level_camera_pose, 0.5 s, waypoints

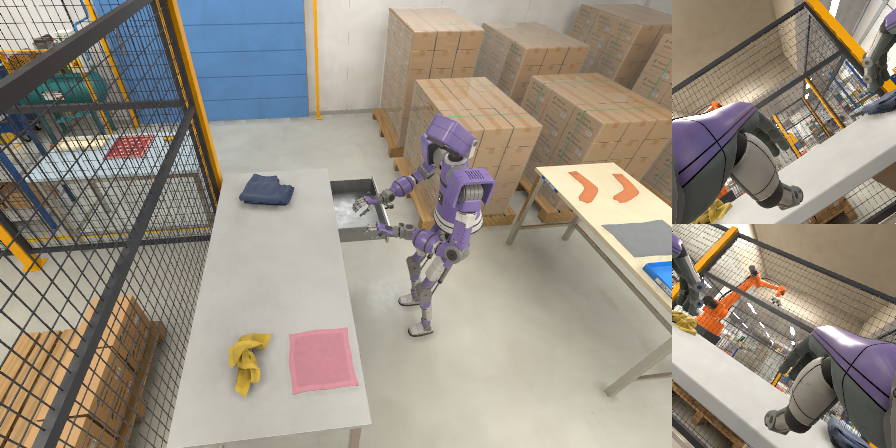R 146 1360 1587, -69 61 -38, -54 -79 -29, 50, tips 15 14 124, 21 79 125, 4 80 125, -13 80 122. L 190 1360 1402, -79 62 3, 62 79 -2, 49, tips 14 -15 124, 21 -79 125, 4 -79 126, -13 -79 122. Base. Camera 2262, 0 68 74, 100 -1 0
R536840647431561462446421471050t500500500i500500500m500500500r500500500 L548840600421562503562579498049t500500500i500500500m500500500r500500500 B500500500

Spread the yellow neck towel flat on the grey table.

Rt500501500m500499500 Lt500499500m500501500r500501500 B500541501
